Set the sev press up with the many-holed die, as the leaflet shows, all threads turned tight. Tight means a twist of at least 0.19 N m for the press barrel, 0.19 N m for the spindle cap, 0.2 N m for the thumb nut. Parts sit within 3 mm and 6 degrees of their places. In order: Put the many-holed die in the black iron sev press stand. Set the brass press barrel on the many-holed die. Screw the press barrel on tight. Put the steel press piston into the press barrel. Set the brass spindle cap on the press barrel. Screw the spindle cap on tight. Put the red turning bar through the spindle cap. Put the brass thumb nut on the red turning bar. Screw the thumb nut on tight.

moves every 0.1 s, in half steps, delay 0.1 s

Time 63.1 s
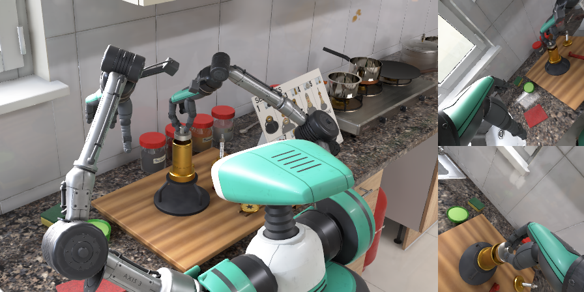C528 R482668599500600501412499548009t515534624i523557625m506559625r490543556l478542551e575666592 L452631509500600500546500411096t515512623i521394624m504394625r487393622l472396602e444647436

R501508498
R500510500
R500512500
R500510500
R501510498
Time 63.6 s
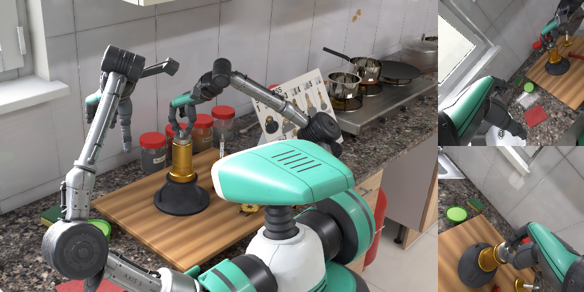C528 R482671598498600503412496548009t515534624i523557625m506559625r490543556l478542551e577667592 L452631509500600500546500411096t515512623i521394624m504394625r487393622l472396602e444647436

R501510498
R500510500
R502510501
R502510501
R500510500
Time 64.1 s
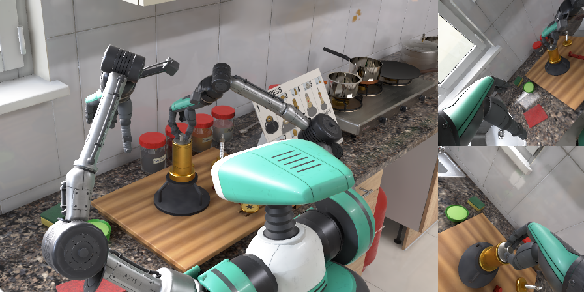C528 R482674598498600503412496548009t515534624i523557625m506559625r490543556l478542551e578669593 L452631509500600500546500411096t515512623i521394624m504394625r487393622l472396602e444647436

R501510498
R501510498
R500508500
R500506500
R500506500
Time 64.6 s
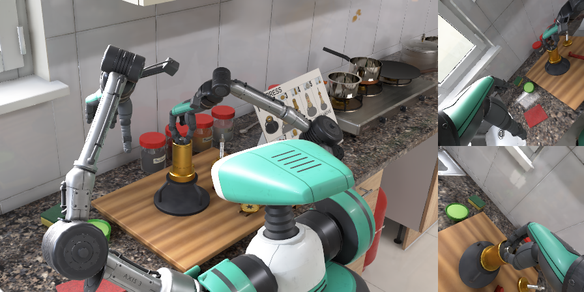C528 R482677598498600503412496548009t515534624i523557625m506559625r490543556l478542551e579670593 L452631509500600500546500411096t515512623i521394624m504394625r487393622l472396602e444647436

hold
R501502498
hold
hold
Ri499495498m500495498
